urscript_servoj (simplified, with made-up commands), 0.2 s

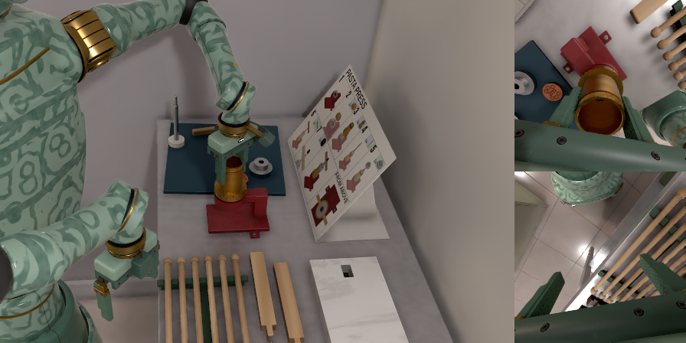R joints 96 8 -110 107 109 -84 124, 349 15 149, 0 0 -100, 0 100 0, 110. L joints -42 86 27 128 101 -90 -126, 301 408 149, 0 0 -100, -19 -98 0, 55. Torso joints 381. Base. Camera 883 -502 1039, -38 67 -63, 84 54 7
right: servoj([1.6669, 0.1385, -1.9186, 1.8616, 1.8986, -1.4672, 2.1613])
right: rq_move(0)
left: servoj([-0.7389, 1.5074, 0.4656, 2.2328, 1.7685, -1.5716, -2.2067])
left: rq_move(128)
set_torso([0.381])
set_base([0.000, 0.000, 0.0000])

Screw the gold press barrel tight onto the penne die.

left: servoj([-0.7137, 1.4915, 0.4448, 2.2389, 1.7597, -1.5786, -2.6547])
left: rq_move(152)
set_base([0.000, 0.000, 0.0001])
